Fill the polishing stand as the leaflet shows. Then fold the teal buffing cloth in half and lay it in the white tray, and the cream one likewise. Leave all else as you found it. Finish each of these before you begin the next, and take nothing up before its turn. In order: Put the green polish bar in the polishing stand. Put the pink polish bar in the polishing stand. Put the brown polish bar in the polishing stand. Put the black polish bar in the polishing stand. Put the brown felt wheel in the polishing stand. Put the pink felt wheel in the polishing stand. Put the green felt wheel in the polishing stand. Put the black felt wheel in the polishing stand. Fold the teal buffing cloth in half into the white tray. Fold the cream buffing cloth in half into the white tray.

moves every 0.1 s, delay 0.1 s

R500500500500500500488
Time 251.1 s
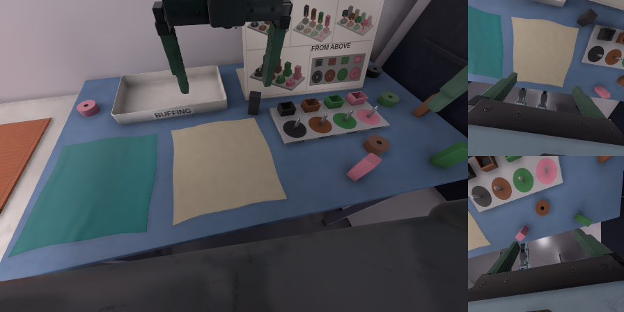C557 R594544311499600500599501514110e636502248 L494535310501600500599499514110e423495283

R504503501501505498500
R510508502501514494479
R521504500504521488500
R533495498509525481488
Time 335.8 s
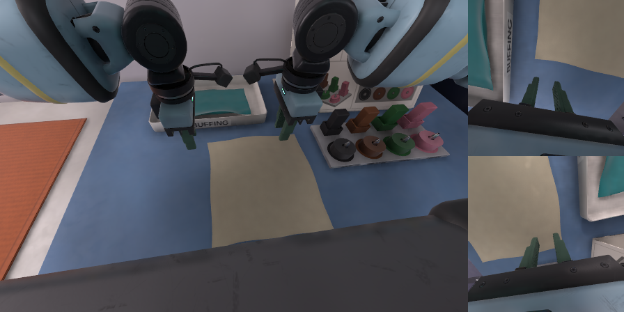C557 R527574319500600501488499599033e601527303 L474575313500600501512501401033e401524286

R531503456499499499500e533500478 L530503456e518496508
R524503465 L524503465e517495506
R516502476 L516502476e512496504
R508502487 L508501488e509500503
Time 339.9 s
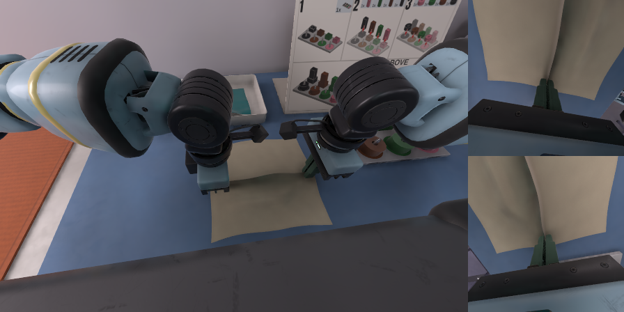C557 R541587301500600500487500599002e618534292 L488587293500600500513500401002e411528291

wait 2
R500489504e500492500 L499489505
R499477509e499486501 L499478509
R498472512e498485502 L499472512
R497470514 L499469515
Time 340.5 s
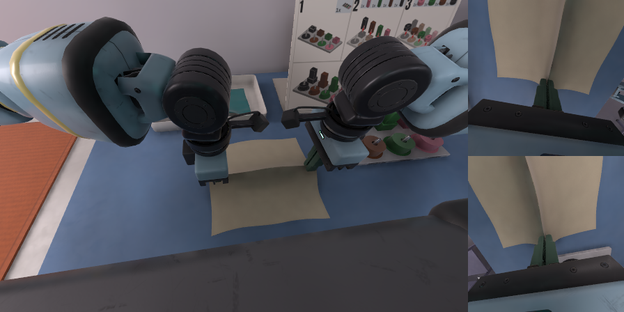C557 R540580303500600500487500599002e617531292 L487580296500600500513500401002e410526291

R497465518 L498464518
R497460522 L497460522501500501500e502477496
R497458524 L497458523e505476496
R496457523 L497457523e505479496
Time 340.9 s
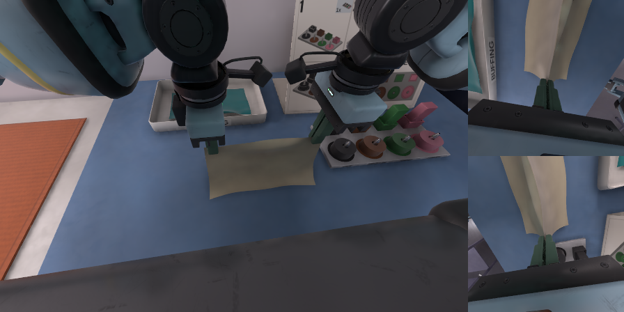C557 R539564311500600500487500599002e614525294 L486564305499600500513500401002e411518289

R494456523e484478506 L494456523e505480496
R492456522500500500500e483471503 L493456522e505481496
R493463517e486473501 L494463517e505483495
R495473512 L495473512e503483494
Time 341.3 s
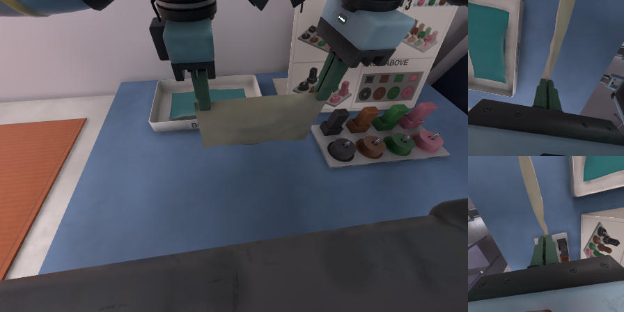C557 R536545321500600499487501599002e607514296 L484545314500600500513500401002e414509288

R497486506 L497486506e501487495
R499496502 Le500495498
hold
hold
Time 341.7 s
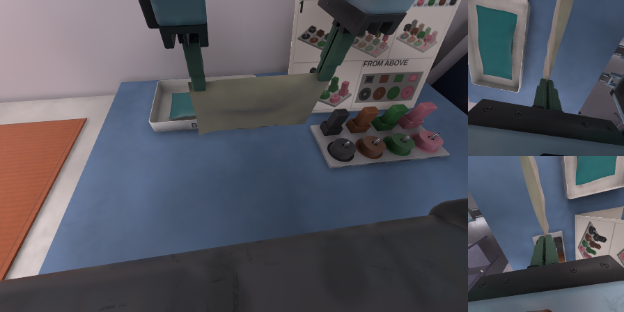C557 R535540323500600500487500599002e604509297 L482540316499600500513500401002e415504286

R500500500
L500500500
hold
hold
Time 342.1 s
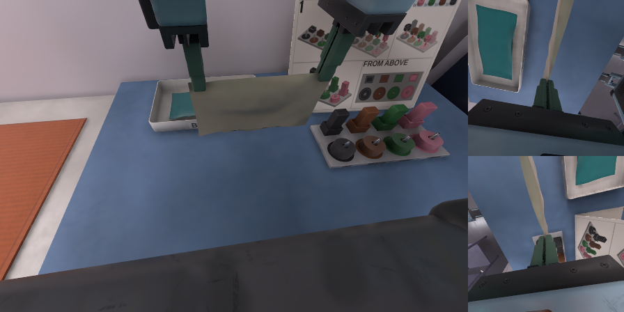C557 R535540323500600500487500599002e604509297 L482540316499600500513500401002e415504286

hold
hold
hold
hold
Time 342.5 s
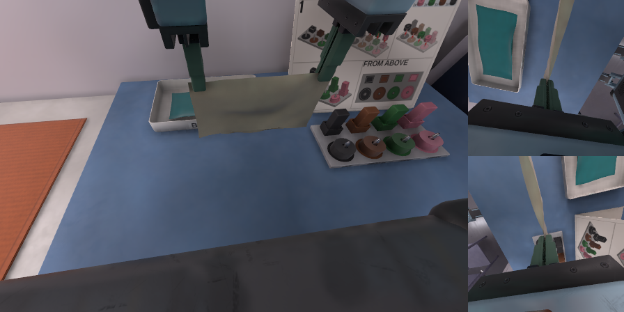C557 R535540323500600500487500599002e604509297 L482540316499600500513500401002e415504286

hold
hold
hold
hold
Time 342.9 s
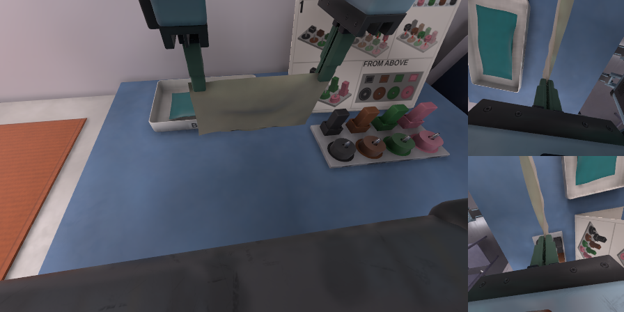C557 R535540323500600500487500599002e604509297 L482540316499600500513500401002e415504286

hold
hold
hold
hold
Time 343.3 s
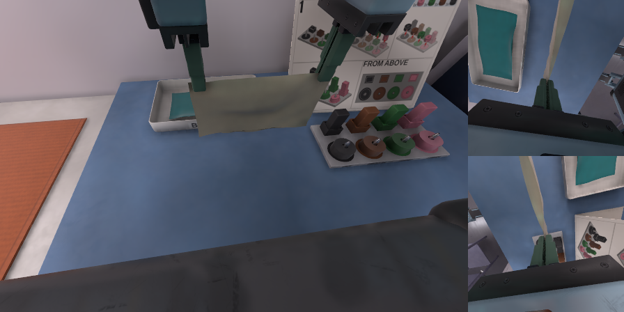C557 R535540323500600500487500599002e604509297 L483540316499600500513500401002e415504286

hold
hold
R490501512503500501500 L491501513503500500500
R480503526507500501500 L480502527507500500500
R470504537511500501500 L470504538510500500500
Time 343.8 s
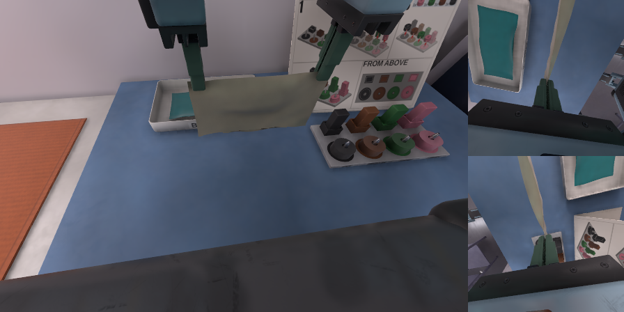C557 R534540325499600501487499599002e602509298 L481540318499600502513502401002e414504286

R464505543513500502500 L465505544513500501500e481504495
R463504546514501502500 L463505547514501502500e481504494
R464504547515501502500 L463504547514501502500e483506495
R465505548515501502500e468499510 L465505548514501502500e485509496
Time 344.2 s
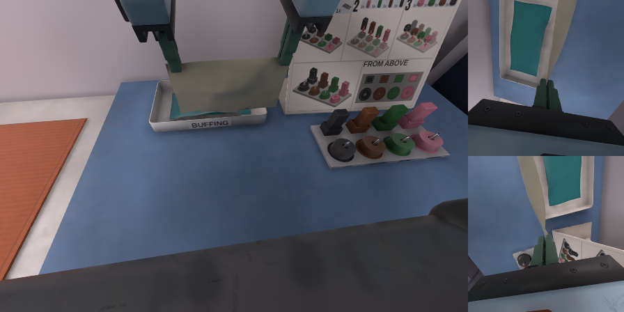C557 R519542343497598518488482598002e590509304 L467542337498598519512519403002e406507284

R467506547515500502500e470500508 L468505547514501501500e488508498
R475508543512500502500 L475507543512500501500
R483510539508500501500 L484509539508500501500
R489511538506500501500 L491512538506500501500
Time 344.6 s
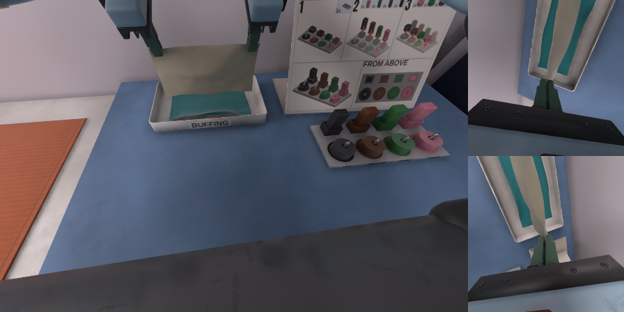C557 R506545362495593537489463592002e576510308 L453544356496593537511537408002e402511283

R492513538505500501500 L494513538505500500500
R494514538505500501500 L495515537505500500500
R496516534505500501500 L497516534505500501500
R499520518e494509502 L500519518e507507505
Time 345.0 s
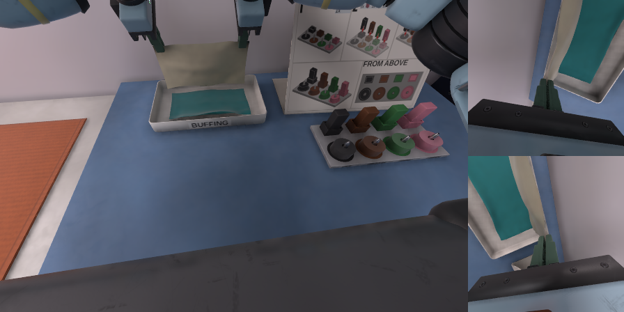C557 R501550379494590543489456589002e567515310 L449550373496590543511543411002e407516288

R501524500499500500500 L502523500499500500500
R503525485494500499500 L503524485494500499500
R503526477490500499500 L503526477489500498500
R503526474487500499500 L503526473487500498500
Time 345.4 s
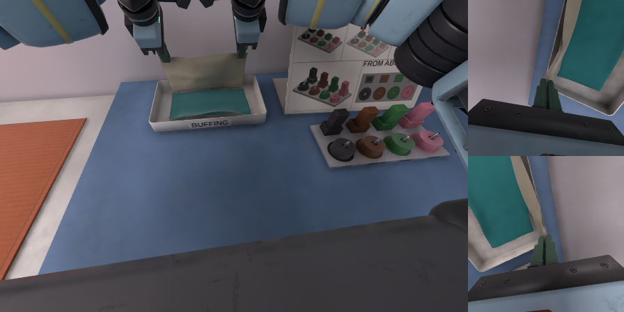C557 R501558382494590543489456589002e566519311 L449558376495590543511544411002e408520289

R503527473486500498500 L503527472487500498500
R503526472487500498500 L503527472487500499500
R503526472487500498500e504510501 L503527472487500499500
R504526472487500499500e504508501 L504526472487500498500e496508500
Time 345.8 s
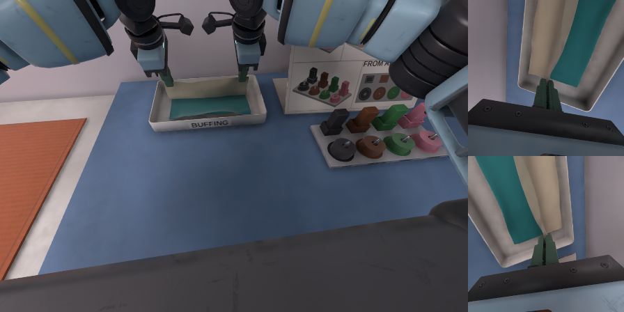C557 R503571369497597524488476596002e569524312 L450571363498597524512524404002e405525289

R503526472487500499500e504511501 L503525472487500498500
R503523475488500499500 L503522475488500499500
R503520478490500499510 L502520478489500499510
R502511484494500499500 L502511484
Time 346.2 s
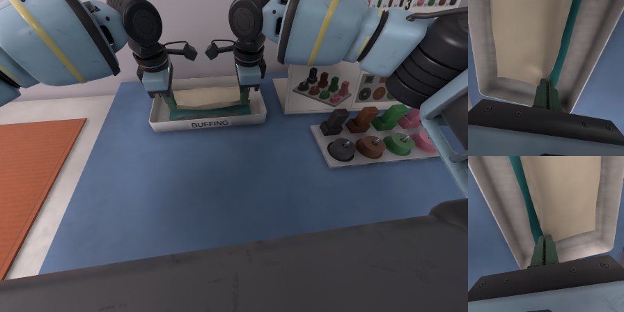C557 R504583357499600506488494599002e571529313 L451582351500600505512505401002e403529288

R501503489498500499512 L501503489498500500508
R500496491 L501496491
R501493493 L501493493
R501495496 L500495496
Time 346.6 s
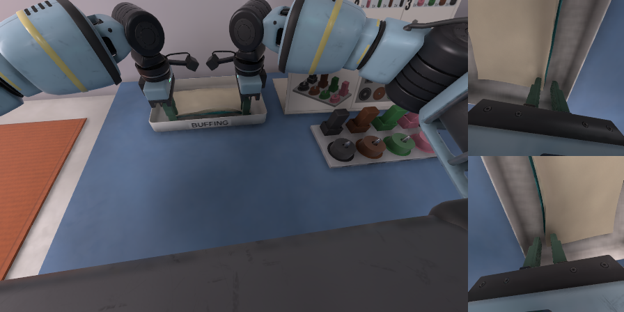C557 R505585351500600501488499599020e572531312 L452585345500600500512500401020e401531287

hold
hold
hold
hold
R500484500 L501484500
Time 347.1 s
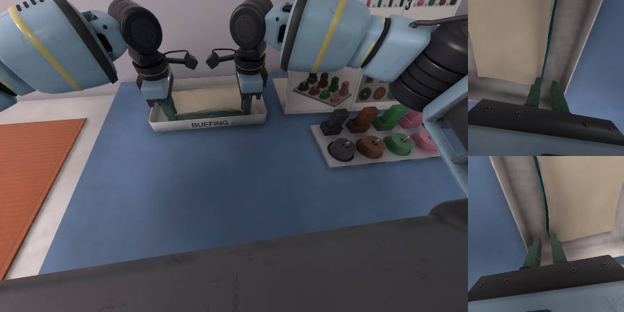C557 R505584350500600500488500599020e573530312 L452583344500600500512500401020e400530287

R500468497500500500504 L501468498500500500504
R502461484 L502461484
R505463468499500500507e507491499 L504463468500500500506e486479489
R507465455e521479492 L506466455e481479486
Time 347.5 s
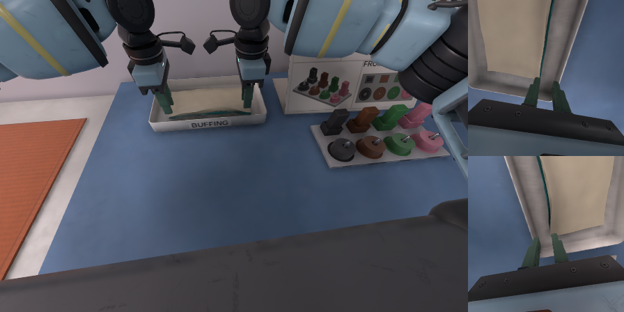C557 R505573347500600500488500599024e574525311 L453572341501600500512500401024e399525286

R509469446500500500506e524473490 L507469446499500500507e480482484
R508471442e521479490 L508471443e482484485
R508474444499501500503e516484491 L508473445499500500503e485484486
R507478455e511487493 L506479455
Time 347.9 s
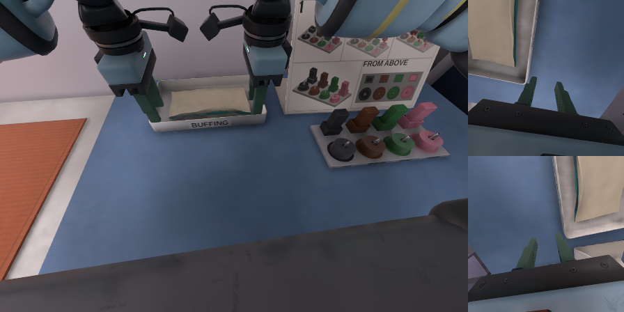C557 R508560329500600501488499599037e584516308 L455560323501600500512500401037e391517279

R505484467e506490495 L504484466
R503492483e503494497 L502491482
R501498494
hold
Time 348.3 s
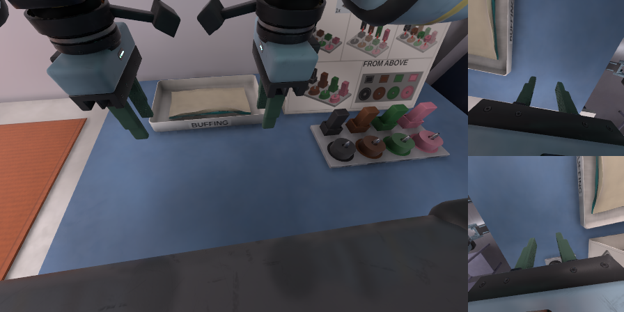C557 R511551311499600501489499599040e587512306 L458551305501600500512500401040e388512276

L500501500500500500500
hold
L500500500
hold
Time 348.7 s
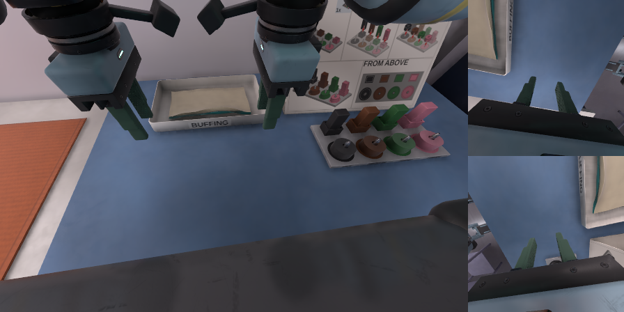C557 R511551311499600500489500599040e587512306 L458551305501600500512500401040e388512276

hold
hold
hold
hold
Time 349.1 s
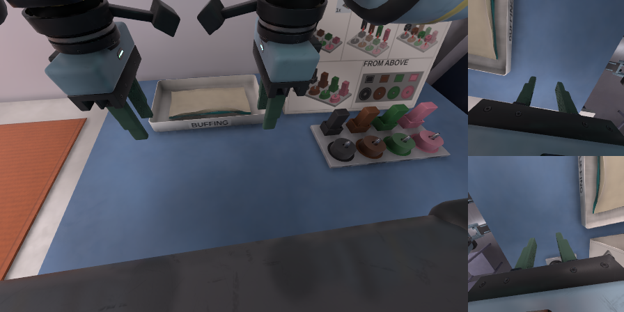C557 R511551311499600500489500599040e587512306 L458551305501600500512500401040e388512276

hold
hold
hold
hold
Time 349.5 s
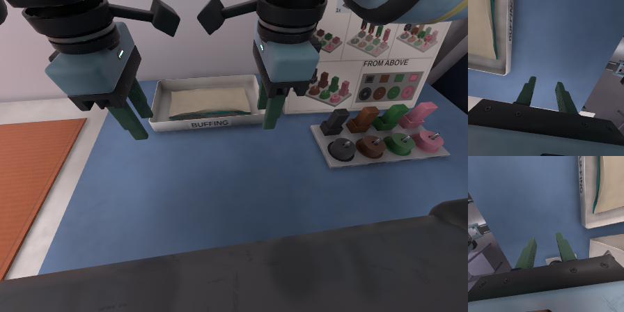C557 R511551311499600500489500599040e587512306 L458551305501600500512500401040e388512276

done
